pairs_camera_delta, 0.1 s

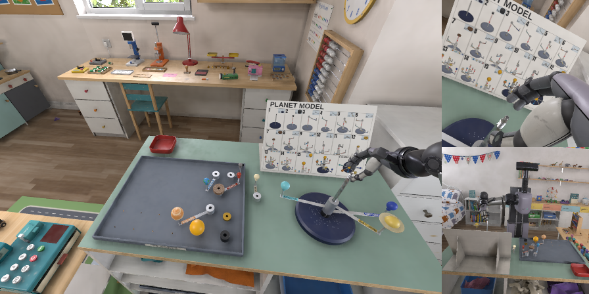R 360 66 529, -35 61 71, 37 -60 71, 39, tips 13 13 104, 20 65 105, 5 65 105, -8 34 55. Base. Head -8 41. Camera 1438, 0 -76 -65

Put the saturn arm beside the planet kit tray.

position x=+0 y=+38 z=+32 grip=+1 thumb thumb_x=+0 thumb_y=-1 thumb_z=+0 index index_x=+0 index_y=+0 index_z=+0 middle middle_x=+0 middle_y=+0 middle_z=+0 ring ring_x=+0 ring_y=+0 ring_z=+0 | base forward=+0 left=+0 turn_left=+0.0
